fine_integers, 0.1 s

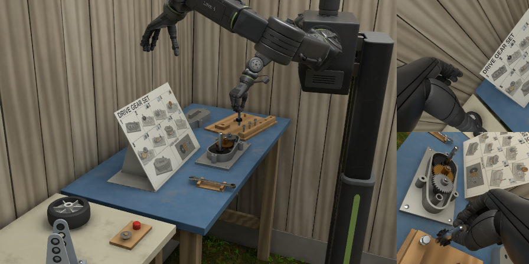R 357 -309 131, -1 -1 -100, 56 83 -1, 4, tips 13 30 104, 19 47 105, 4 45 105, -9 36 47, -18 35 43. L 512 319 504, 0 0 -100, -90 43 0, 81, tips 13 10 103, 18 -89 104, 3 -90 105, -11 -90 102, -24 -88 86. Base. Camera 133 1606 782, 19 -91 -37, -98 -21 2
35692,-30858,13087,-9163,-30014,128,355,1269,3007,10413,1937,4723,10518,423,4521,10544,-858,3639,4687,-1829,3526,4278,51190,31854,50358,16747,-26556,33,8060,1266,1035,10330,1774,-8907,10424,333,-8957,10524,-1054,-9008,10211,-2367,-8790,8573,0,0,0

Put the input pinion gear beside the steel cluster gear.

36312,-24627,13417,-6787,-30628,137,0,1270,3910,10111,1887,4224,10318,429,3895,10244,-903,3582,4732,-1778,3449,4357,51207,31862,50343,16740,-26550,44,8060,1266,1033,10331,1774,-8907,10424,333,-8957,10524,-1055,-9008,10211,-2367,-8790,8573,-8,-4,0
